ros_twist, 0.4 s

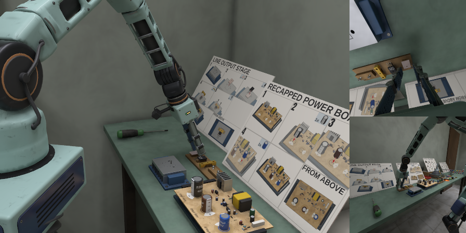R 608 -257 40, 21 -32 -92, 84 54 0, 36. Base. Camera -444 -375 522, 93 17 -34, 19 -98 1

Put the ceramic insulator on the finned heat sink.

twist: {linear: {x: 0.000, y: 0.000, z: 0.000}, angular: {x: 0.00, y: 0.00, z: 0.00}}
gripper: {position: 0.000}
cmd_vel: {linear: {x: 0.000, y: 0.000}, angular: {z: 0.000}}
